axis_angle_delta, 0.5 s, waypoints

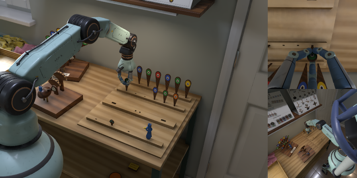R 657 -59 78, -1 0 -100, 49 87 -1, 5, tips 0 -10 147, 8 4 148, -10 6 149. Base. Camera -496 -694 919, 74 38 -56, 47 -88 3

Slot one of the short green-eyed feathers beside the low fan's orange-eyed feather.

position: 0.0 0.0 0.0; gripper: 2.3; thumb: 0.0 2.2 -1.5; index: -2.9 -1.5 -2.4; middle: 3.0 -1.8 -2.6
base: 0.0 0.0 0.0
